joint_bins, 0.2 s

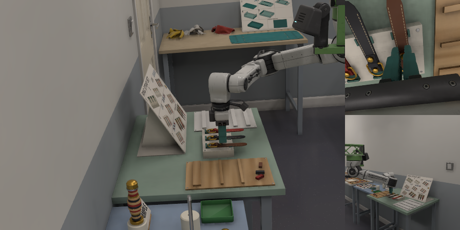R joints 34 73 -93 116 74 -95 70, 791 147 54, 0 0 -100, -22 98 0, 10. Torso joints 356. Base. Camera 489 1775 805, 27 -89 -36, -96 -26 -9

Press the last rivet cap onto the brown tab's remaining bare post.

128 128 124 127 126 132 128 0 128 128 128 128
